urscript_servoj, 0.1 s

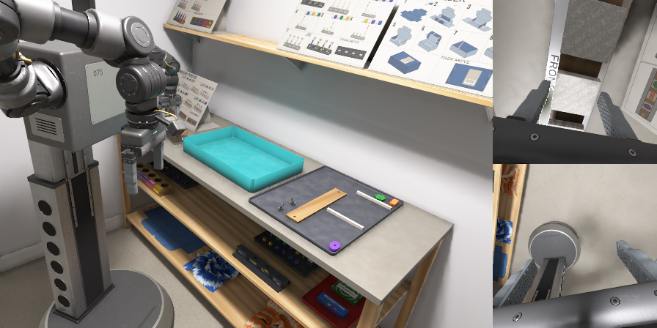R joints 135 37 -120 128 -68 26 169, 421 -259 348, 0 0 -100, 13 -99 0, 110. L joints 81 137 -121 83 -54 11 2, -134 728 87, 0 0 -100, 57 82 0, 66. Torso joints 793. Base. Camera 841 -831 733, -28 85 -44, 93 35 9
servoj([2.3520, 0.6507, -2.0998, 2.2353, -1.1829, 0.4599, 2.9510]) # right
rq_move(0) # right
servoj([1.4200, 2.3983, -2.1169, 1.4433, -0.9365, 0.1870, 0.0379]) # left
rq_move(102) # left
set_torso([0.793])
set_base([0.000, 0.000, 0.0000])

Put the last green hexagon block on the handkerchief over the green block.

servoj([2.3517, 0.6515, -2.1004, 2.2350, -1.1830, 0.4594, 2.9499]) # right
servoj([1.4071, 2.4022, -2.1034, 1.4523, -0.9409, 0.1911, 0.0415]) # left
rq_move(101) # left
set_base([0.000, 0.000, 0.0001])
